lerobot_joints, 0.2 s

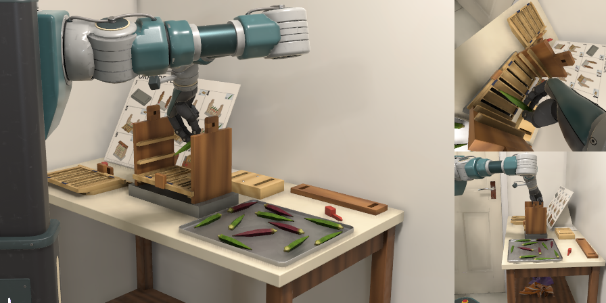R joints 108 76 -118 120 69 -65 3, 454 -315 946, -8 -47 -88, 74 56 -37, 10, tips 16 33 125, 24 58 125, 6 57 125, -10 42 57, -22 42 52. Torso joints 705. Base. Camera -1222 -309 1342, 97 -5 -25, -5 -100 0
{"j1.pos": 107.8, "j2.pos": 75.7, "j3.pos": -118.1, "j4.pos": 120.2, "j5.pos": 69.4, "j6.pos": -64.8, "j7.pos": 3.2, "grip.pos": 10, "thumb_x.pos": 15.8, "thumb_y.pos": 32.8, "thumb_z.pos": 124.9, "index_x.pos": 24.1, "index_y.pos": 57.6, "index_z.pos": 125.5, "middle_x.pos": 5.8, "middle_y.pos": 57.0, "middle_z.pos": 125.2, "ring_x.pos": -10.3, "ring_y.pos": 42.1, "ring_z.pos": 57.4, "little_x.pos": -21.7, "little_y.pos": 41.6, "little_z.pos": 52.1, "t1.pos": 705.0, "forward.pos": 0.0, "left.pos": 0.0, "turn_left.pos": 0.0}

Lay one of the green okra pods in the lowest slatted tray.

{"j1.pos": 101.6, "j2.pos": 75.0, "j3.pos": -121.9, "j4.pos": 117.9, "j5.pos": 61.0, "j6.pos": -58.9, "j7.pos": 6.9, "grip.pos": 0, "thumb_x.pos": 17.0, "thumb_y.pos": 41.8, "thumb_z.pos": 122.6, "index_x.pos": 22.7, "index_y.pos": 54.0, "index_z.pos": 124.0, "middle_x.pos": 5.6, "middle_y.pos": 53.4, "middle_z.pos": 123.6, "ring_x.pos": -10.5, "ring_y.pos": 42.4, "ring_z.pos": 57.3, "little_x.pos": -21.4, "little_y.pos": 41.6, "little_z.pos": 51.9, "t1.pos": 706.5, "forward.pos": 0.0, "left.pos": 0.0, "turn_left.pos": 0.0}
